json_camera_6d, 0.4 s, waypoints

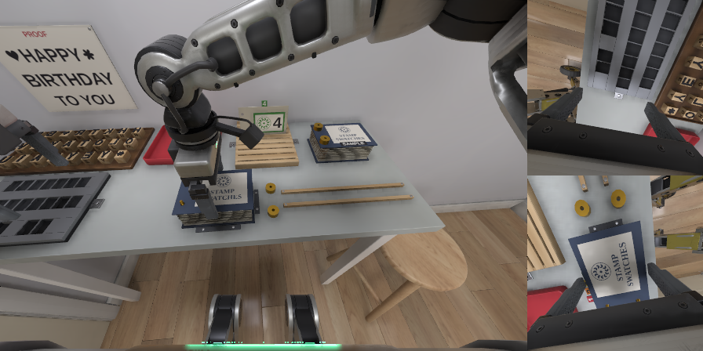R -98 23 353, 0 66 75, 8 75 -66, 110. L -405 15 311, 0 66 75, -8 -75 66, 110. Base. Head 0 49. Camera 342, 0 -66 -75
{"right": {"position": [-0.098, 0.023, 0.353], "rotation": [0.997, -0.059, 0.049, 0.077, 0.748, -0.659], "gripper": 0.110}, "left": {"position": [-0.405, 0.015, 0.311], "rotation": [-0.997, 0.065, -0.052, -0.083, -0.748, 0.659], "gripper": 0.110}, "base": [0.000, 0.000, 0.000], "head": [-0.001, 0.848]}

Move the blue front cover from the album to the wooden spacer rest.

{"right": {"position": [-0.098, 0.024, 0.354], "rotation": [0.997, -0.059, 0.050, 0.077, 0.749, -0.658], "gripper": 0.100}, "left": {"position": [-0.405, 0.015, 0.311], "rotation": [-0.997, 0.065, -0.052, -0.083, -0.748, 0.659], "gripper": 0.110}, "base": [0.000, 0.000, 0.000], "head": [-0.004, 0.847]}
